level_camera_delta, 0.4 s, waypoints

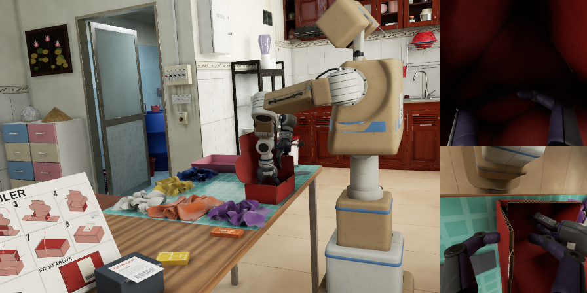R 248 401 1679, -19 92 -35, -44 -40 -80, 42, tips 0 -28 129, 0 30 130. L 171 489 1590, 3 99 16, -95 8 -31, 9, tips 0 13 125, 0 -13 128. Base. Camera 1287, -1 16 99, 100 7 0

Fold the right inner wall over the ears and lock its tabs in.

R529495553501500499502t500498503i500500500 L503506500500500499506t500503504i500498502 B500500500
